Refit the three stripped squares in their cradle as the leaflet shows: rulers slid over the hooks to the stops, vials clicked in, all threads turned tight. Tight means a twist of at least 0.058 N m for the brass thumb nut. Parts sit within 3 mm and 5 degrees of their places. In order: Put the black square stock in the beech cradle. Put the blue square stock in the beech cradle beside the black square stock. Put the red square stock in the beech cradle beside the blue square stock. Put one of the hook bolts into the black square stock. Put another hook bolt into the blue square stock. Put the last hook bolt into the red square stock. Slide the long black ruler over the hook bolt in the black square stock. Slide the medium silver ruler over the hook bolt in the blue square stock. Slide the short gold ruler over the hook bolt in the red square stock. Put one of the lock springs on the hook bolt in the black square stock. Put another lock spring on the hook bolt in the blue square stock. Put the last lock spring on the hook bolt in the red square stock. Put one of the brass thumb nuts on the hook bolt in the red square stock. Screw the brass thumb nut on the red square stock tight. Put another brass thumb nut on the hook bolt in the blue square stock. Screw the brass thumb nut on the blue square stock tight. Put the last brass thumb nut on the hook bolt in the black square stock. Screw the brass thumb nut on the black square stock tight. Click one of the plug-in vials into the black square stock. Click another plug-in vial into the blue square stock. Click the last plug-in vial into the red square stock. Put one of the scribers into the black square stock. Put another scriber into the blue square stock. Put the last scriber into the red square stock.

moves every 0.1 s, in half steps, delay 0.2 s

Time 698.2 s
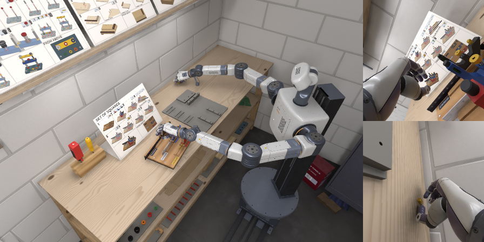C544 R491808685465580549408479468011t518528607i518565608m507543574r490540567l479539560e608759652 L470776506437577505561554442018t515469624i521436625m504437625r488436622l473434610e585748447

hold
hold
Rt501505500i501495500
hold
Ri501495500
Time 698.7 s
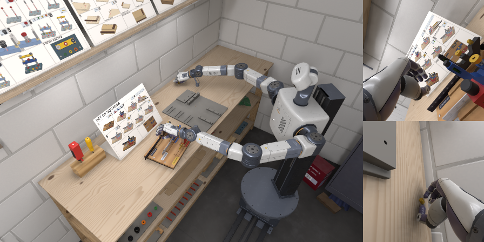C544 R491809685465580549408479468010t517529606i518565608m507543574r490540567l479539560e607760652 L470775506436577505561554442018t515469624i521436625m504437625r488436622l473434610e585748447

R500502500i500495500
Rt500501500i500495500
Rt500502500i500495500
Rt500501500i500500499
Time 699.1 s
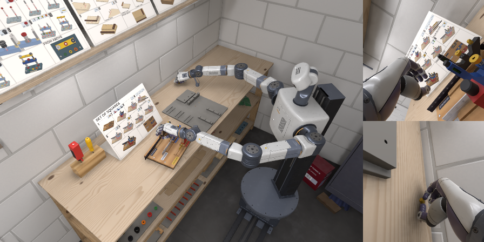C544 R491809685465580549408479468001t517534606i518558608m507543574r490540567l479539560e607760652 L470776506437577505561554442018t515469624i521436625m504437625r488436622l473434610e585748447

Rt501500499i501498498m500500499r500500499l500500499
Rt501502498i501496497m500500497r500500497l500500497
Rl501500497
Ri500496499m500500497r500500497
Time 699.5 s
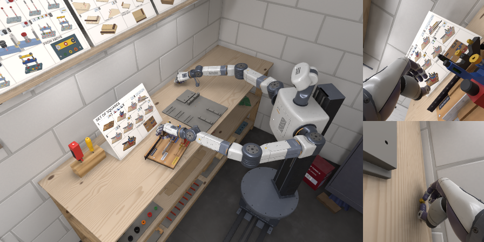C544 R491809685465580549408479468001t517534606i519557608m507543574r490540566l478539559e607760652 L470776506437577505561554442018t515469624i521436625m504437625r488436622l473434610e585748447

R500494500m500500497r500500497l501501498
R500486500t500501500i500498500m500500497r500500497l500500498
R500472500i500498499m500500497r500501498l500501498
R500464500
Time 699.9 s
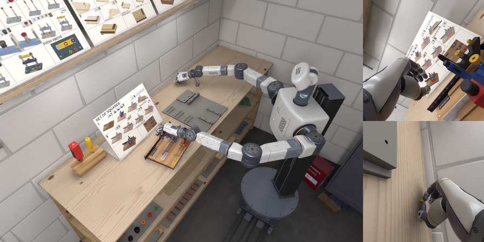C544 R491809685465580549407479468000t518534606i519556608m507543569r490540562l479540556e608759652 L470776506437577505561554442018t515469624i521436625m504437625r488436622l473434610e585748447

R500472500t500502499i501497499
hold
hold
hold
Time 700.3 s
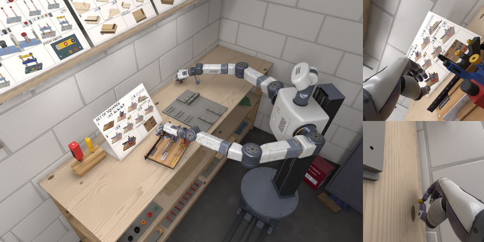C544 R491803685465580549408479468000t518534606i519556608m507543567r490541560l479540554e608758653 L470775506436577505561554442018t515469624i521436625m504437625r488436622l473434610e585748447

R506490491500512500500
R513482484500526498500t500503499i500497498
R521480477500540500500r500501499
R523484476500548500500i500496498m500501500
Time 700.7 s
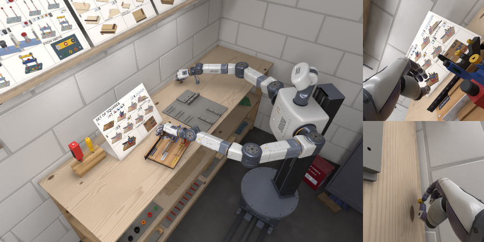C544 R491802684468580550406480472000t518534606i519556609m507543567r490541560l479540554e610757653 L470776506437577505561554442018t515469624i521436625m504437625r488436622l473434610e585748447

R526490472500556500500l500500499
R528494473500562500500t501504498i501496498m500501499r500501499e478498490
R530500469502566502500t501505497m500500498r500501498l500501499e469504482
R531502467502568500500t501506497i501495497m500500497l500501498e458506474
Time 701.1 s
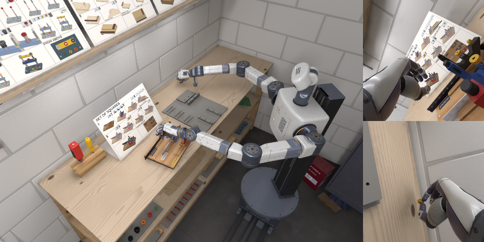C544 R497800679486580558402480504001t517534607i519555608m507544567r490542560l479540554e609756653 L470776506437577505561554442018t515469624i521436625m504437625r488436622l473434610e585748447

R530508469500566500500i501494497r499501498e449514466
R530512471500564498500t500507496m500501498r499501498e448514462
R525518476500552498500i501494496l500500499
R517522483500538498500
